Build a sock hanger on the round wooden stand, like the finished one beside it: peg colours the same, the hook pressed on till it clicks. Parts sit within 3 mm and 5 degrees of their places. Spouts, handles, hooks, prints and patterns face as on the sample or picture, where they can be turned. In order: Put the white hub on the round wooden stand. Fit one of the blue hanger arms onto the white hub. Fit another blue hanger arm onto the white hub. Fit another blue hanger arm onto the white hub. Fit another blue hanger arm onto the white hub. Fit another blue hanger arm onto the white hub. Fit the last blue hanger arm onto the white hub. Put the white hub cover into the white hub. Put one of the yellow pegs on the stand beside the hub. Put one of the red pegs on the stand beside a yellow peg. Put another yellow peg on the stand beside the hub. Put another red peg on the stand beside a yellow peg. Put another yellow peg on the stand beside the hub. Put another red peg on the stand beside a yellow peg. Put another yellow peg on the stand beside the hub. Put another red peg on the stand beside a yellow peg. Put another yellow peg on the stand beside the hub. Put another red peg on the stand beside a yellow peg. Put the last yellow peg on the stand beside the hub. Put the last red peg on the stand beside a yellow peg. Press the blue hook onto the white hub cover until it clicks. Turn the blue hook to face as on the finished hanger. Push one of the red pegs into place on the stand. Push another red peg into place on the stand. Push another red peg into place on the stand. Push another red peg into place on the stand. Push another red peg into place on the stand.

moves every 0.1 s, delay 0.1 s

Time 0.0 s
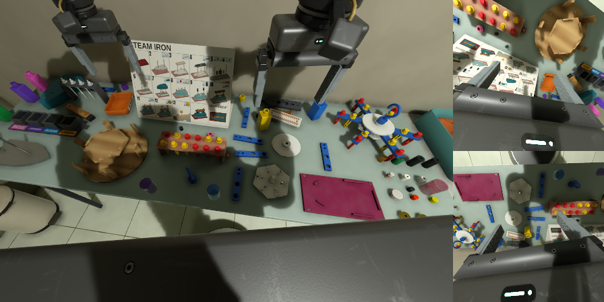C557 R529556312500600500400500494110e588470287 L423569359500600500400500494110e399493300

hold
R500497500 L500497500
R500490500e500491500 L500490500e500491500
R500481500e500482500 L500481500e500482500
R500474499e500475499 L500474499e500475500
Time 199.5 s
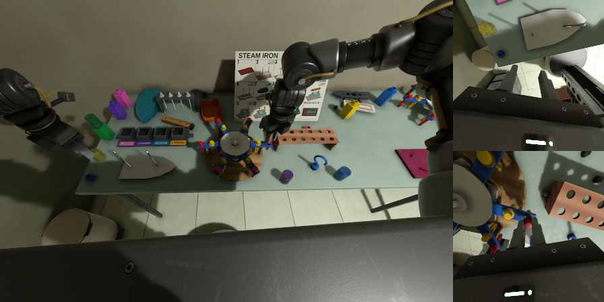C557 R542633345500600500586500550015e594537331 L393607316500600500590500457044e353522274

R500507502
hold
hold
hold
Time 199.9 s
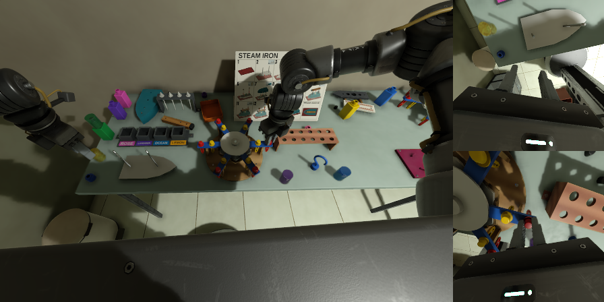C557 R542635346500600500586500550015e594538331 L393607316500600500590500457044e353522274

hold
hold
R500500500500500500515
hold
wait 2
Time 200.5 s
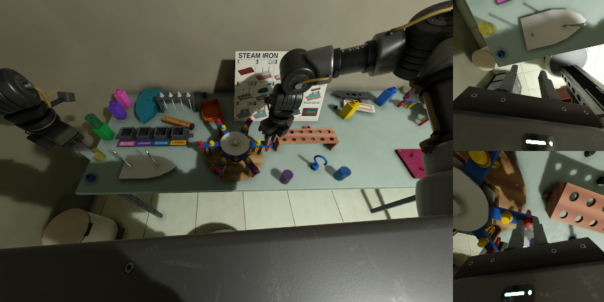C557 R542635346500600500586500550030e594538331 L393607316500600500590500457044e353522274

hold
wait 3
R501491499
R505482498500499500500
R517480494500497500500e517483491
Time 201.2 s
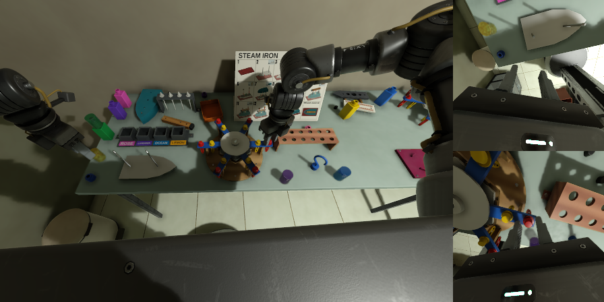C557 R542632345500600500586500551030e595536330 L393607316500600500590500457044e353522274

R533485488500495500500e530486485
R551493482499492500500e547492477
R563500479499490500500e559499469
R570505476499488500500e563504462
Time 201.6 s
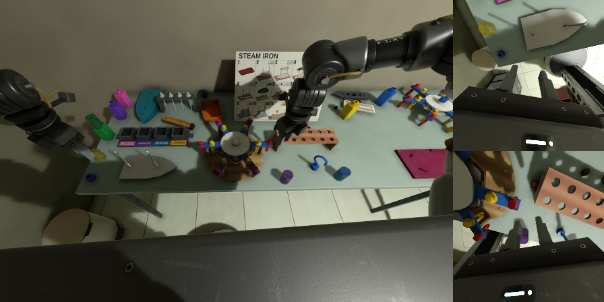C557 R559629340500600499581501559030e611533322 L393607316500600500590500457044e353522274

R571505476500488500500e562506456
R567506476500489500500e556507454
R558507479500491500500
R543509485500493499500
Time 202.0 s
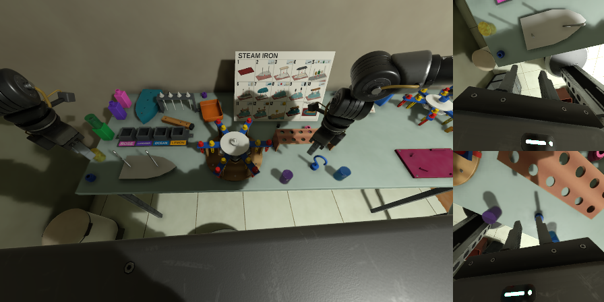C557 R584631331499600500572501570030e633535305 L393607316500600500590500457044e352522274

R528510491500495499500
R513507496
hold
hold
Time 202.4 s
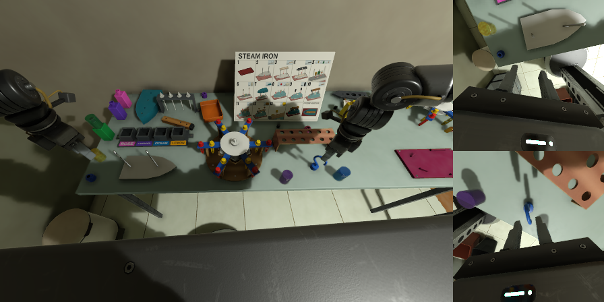C557 R592634328500600500568500573030e638538299 L393608316500600500590500457044e352522274

hold
hold
R499508502
R498516503
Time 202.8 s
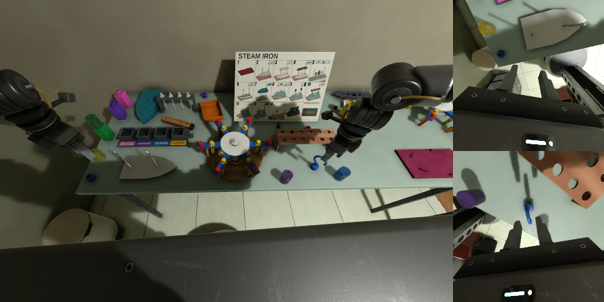C557 R592634328500600500568500573030e638538300 L393608316500600500590500457044e353522274

R498526503
R499532501e499524505
R500534500
R501532499
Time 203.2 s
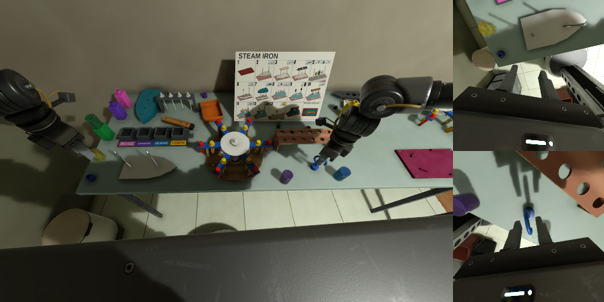C557 R591646329500600499569500573030e636546302 L393607316500600500590500457044e353522274

R500523500
R500516500
R499507500
hold
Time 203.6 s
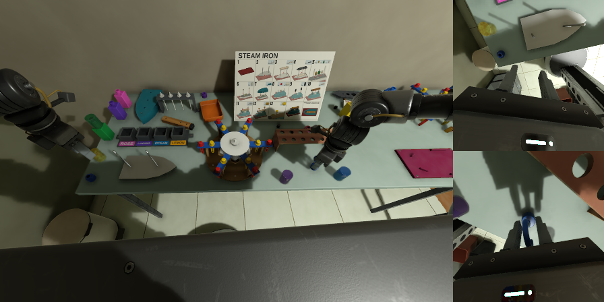C557 R591653329500600499569500573030e635550304 L393607316500600500590500457044e353522274

hold
hold
hold
R500500500500500500470
hold
